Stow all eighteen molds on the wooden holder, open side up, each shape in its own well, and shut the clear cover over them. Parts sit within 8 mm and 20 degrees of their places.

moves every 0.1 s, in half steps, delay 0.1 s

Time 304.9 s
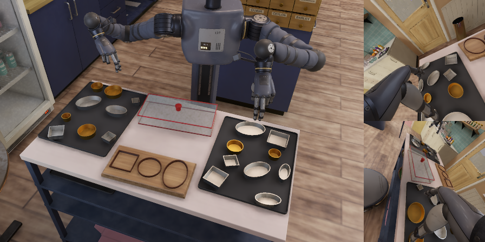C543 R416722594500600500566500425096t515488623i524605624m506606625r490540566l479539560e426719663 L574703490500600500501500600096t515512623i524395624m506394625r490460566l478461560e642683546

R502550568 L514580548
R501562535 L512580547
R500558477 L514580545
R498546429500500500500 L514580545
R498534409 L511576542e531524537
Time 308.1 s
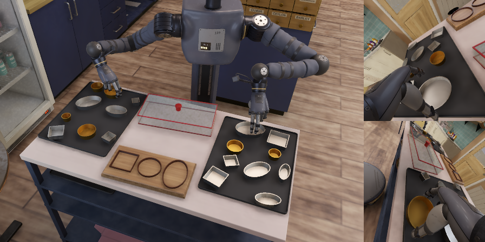C543 R416752579500600500566500425087t515493624i524597625m506594625r490540566l479539560e433730659 L581743513500600500502500600096t515512623i524395624m506394625r490460566l478461560e658701566

R500482500t500516502i500493501m500497500r500500497l501500497
R500464500t500513501m500494500r500500497l501500497
R500448500i499492501m500492500r500500497l501501497
R501444501r500500497l501500497
R501462501r500500497l500500498
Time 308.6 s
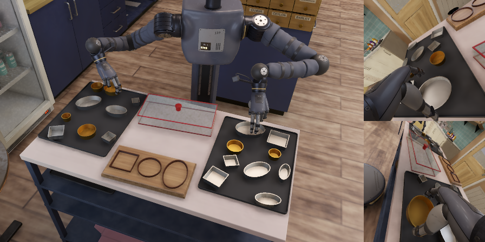C543 R416745579500600500566500425082t515498625i524595625m506595625r490540563l479539556e430728659 L581743513500600500502500600096t515512623i524395624m506394625r490460566l478461560e658701566

R500486500t501512501m500494500r500500497l500500498
hold
Ri500494501r500501497l500501498
hold
Re497492506
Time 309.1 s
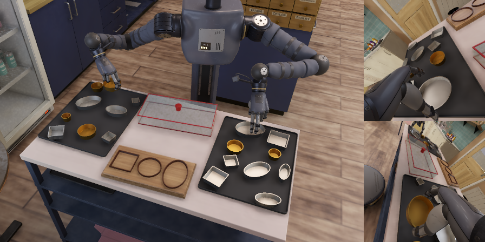C543 R416741579500600500566500425082t515497624i524595625m506595625r490540558l479540553e428727658 L581743513500600500502500600096t515512623i524395624m506394625r490460566l478461560e658701566

Ri499493501r500501499l500501499
Re497488508 L500500500
hold
Rr499501499l500501499
hold
